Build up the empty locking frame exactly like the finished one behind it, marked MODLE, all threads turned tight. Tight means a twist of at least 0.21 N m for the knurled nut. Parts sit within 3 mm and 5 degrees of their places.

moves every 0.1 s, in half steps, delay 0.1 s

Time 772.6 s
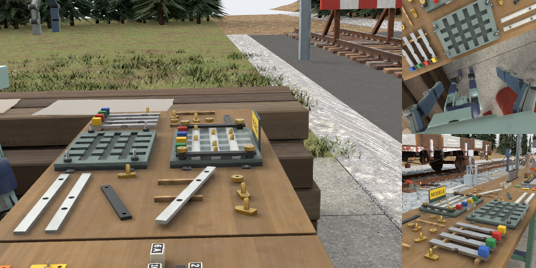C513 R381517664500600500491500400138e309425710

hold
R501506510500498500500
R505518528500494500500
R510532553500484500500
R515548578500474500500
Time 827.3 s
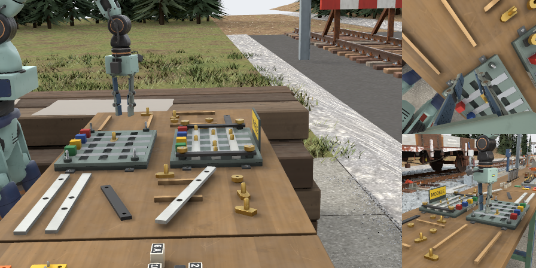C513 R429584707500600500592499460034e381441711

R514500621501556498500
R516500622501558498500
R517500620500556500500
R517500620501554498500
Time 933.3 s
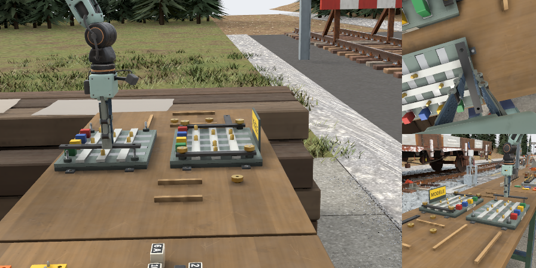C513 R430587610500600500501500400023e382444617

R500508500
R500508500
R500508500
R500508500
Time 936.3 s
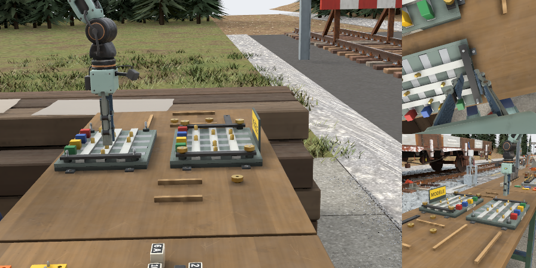C513 R432583611500600501502501400034e382442618

B543525500
B540523500
B530517500
B515509500
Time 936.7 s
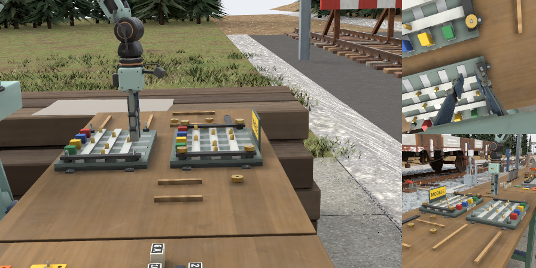C513 R449584621500600500502500400034e399442628

hold
hold
hold
hold
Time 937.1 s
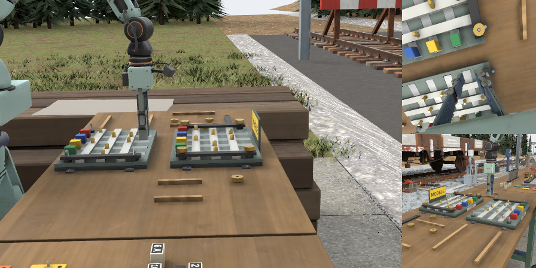C513 R453584624500600500502500400034e403443631

hold
R516500488500500500510
R533500472500498500500
R559500454500494500500
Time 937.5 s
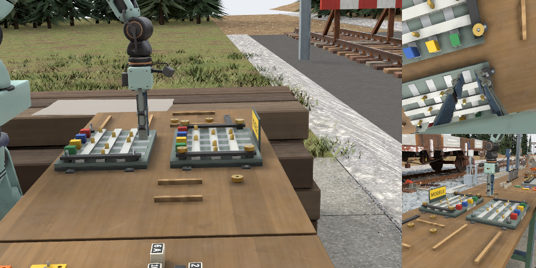C513 R454584623500600500502500400035e403443630

R578500440500492500500
R591500429500492500500
R597500425500490500500
R599500422498488499500
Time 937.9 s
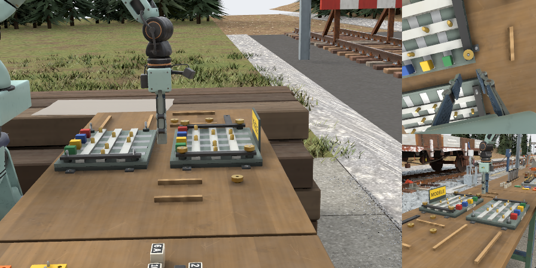C513 R470584611499600501507501400044e413449624

R599500422498486499500
R600500424498488499500
R599502426499488497500
R595504429501488498500e550574454
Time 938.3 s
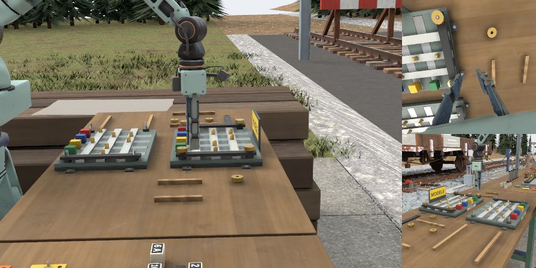C513 R491584594499600500516500401044e425461614

R592506431501490498500
R580514441499492497500
R562522456
R539526473499498497500
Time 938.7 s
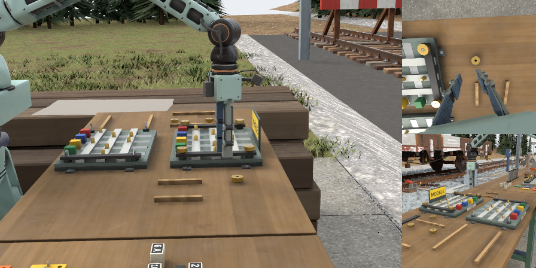C513 R510585579499600500523501403044e436479604

R519524490
R508514498
hold
hold
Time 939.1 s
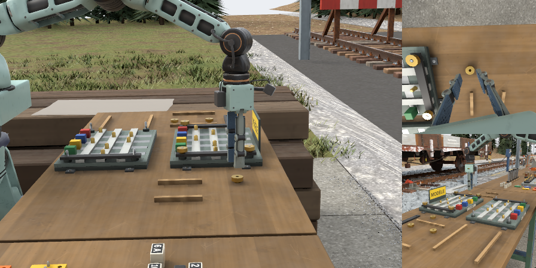C513 R516590575499600500524500403044e439488600

hold
hold
hold
R500498500
hold
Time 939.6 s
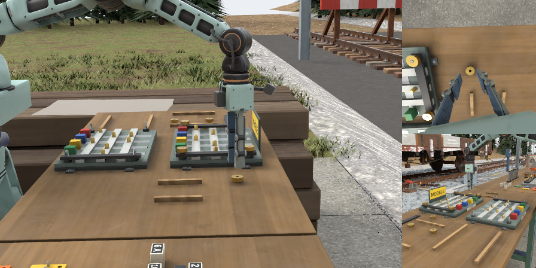C513 R516590575500600500524500403044e439488600

hold
hold
R501516498
R502532496
R503542495500498500500
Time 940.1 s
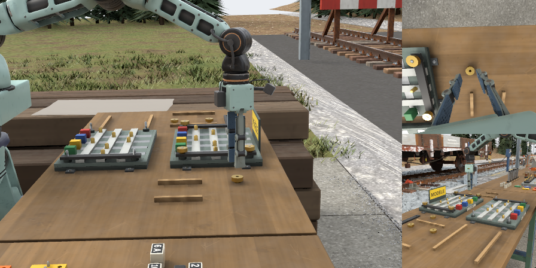C513 R516591575500600500524500403044e439488600

R503542495
R502532496
R500522500
hold
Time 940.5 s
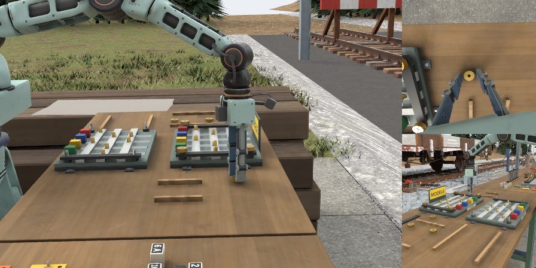C513 R517599574500600500525500403044e440494598

hold
hold
R500500500500500500476
hold
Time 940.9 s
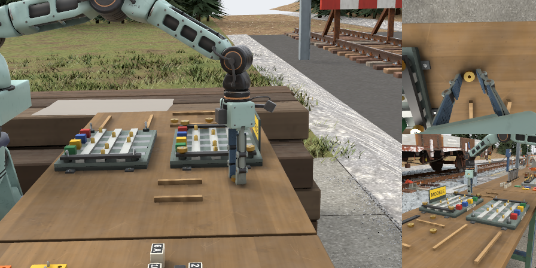C513 R517600574500600500525500403044e440495598

hold
hold
hold
hold
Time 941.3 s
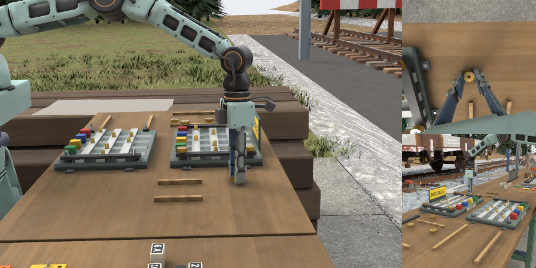C513 R517600574500600500525500403029e440495598

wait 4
R500502500
hold
hold
R500482500
R498462499
R494436503500496500500
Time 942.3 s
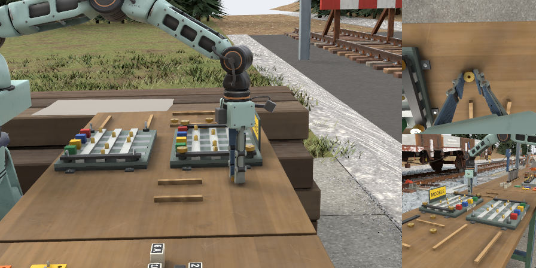C513 R517599574500600500525500403028e440494599

R481428510500486500500
R449438527500460500500
R416462541499432502500
R404482548501414503500
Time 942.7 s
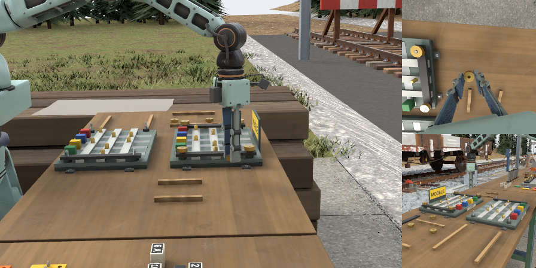C513 R511586577501600500538500408028e435478601

R406494547500404504500e452422508
R413500544500398504500e456436501
R417500544500396504500e458446493
R421500541501398503500e460452485
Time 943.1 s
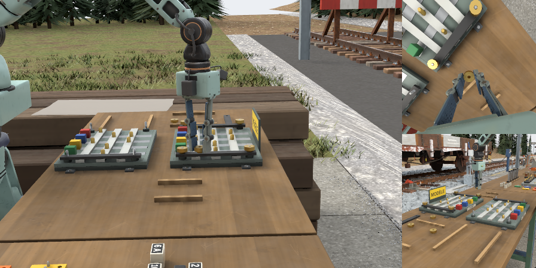C513 R491584587501600500589499454028e424459604

R419502540503398504500e461456484
R419500540503400504500
R417502544501398503500
R414500547501400503500
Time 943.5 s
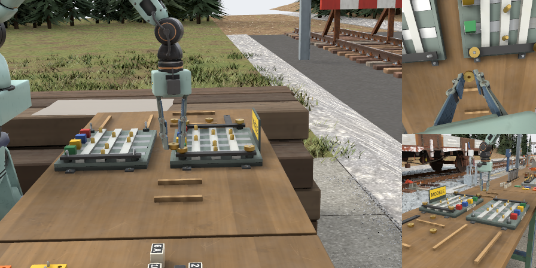C513 R474584596501600500596499529028e415449601

R413500548501406503500
R417500544501420503500
R433500536501442503500
R453502524501464503500
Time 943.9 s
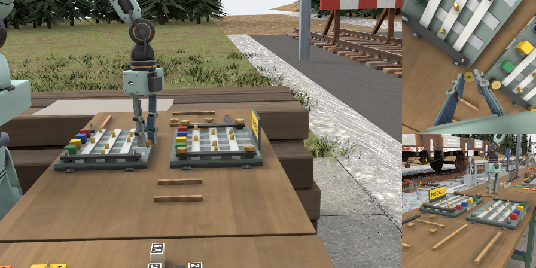C513 R456584606501600500556500583028e407442599

R474504515502482501500
R489504508
hold
hold
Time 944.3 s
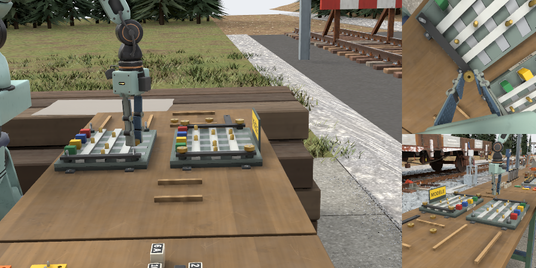C513 R449584610500600500540500592028e404440600

hold
R500500500
R499502497
R497506496
R496508498
